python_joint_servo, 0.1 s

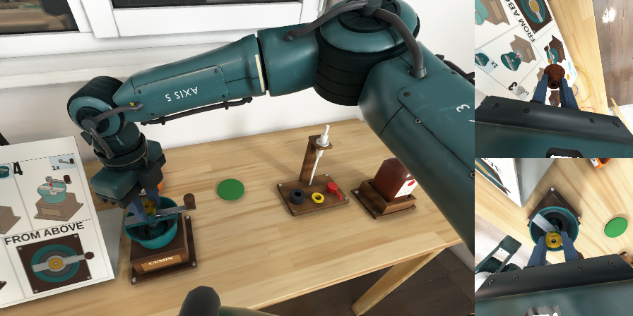R joints 108 -8 -106 81 -69 76 20, 390 120 155, 0 0 -100, 90 -44 0, 29. L joints 118 91 -94 125 -91 111 -92, 327 431 251, 13 21 -97, -84 54 0, 23. Torso joints 383. Base. Head -8 41. Camera 112 -12 499, 75 -10 -66, -14 -99 0
right.servo_j([1.891, -0.135, -1.843, 1.420, -1.197, 1.326, 0.353])
right.gripper.move(0.029)
left.servo_j([2.064, 1.591, -1.633, 2.181, -1.586, 1.929, -1.600])
left.gripper.move(0.023)
torso.move(0.383)
base.move(0.000, 0.000, 0.000)
head.move(-0.137, 0.715)

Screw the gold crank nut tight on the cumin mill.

right.servo_j([1.936, -0.152, -1.897, 1.413, -1.134, 1.270, 0.809])
right.gripper.move(0.000)
left.servo_j([2.062, 1.591, -1.635, 2.179, -1.588, 1.926, -1.602])
left.gripper.move(0.000)
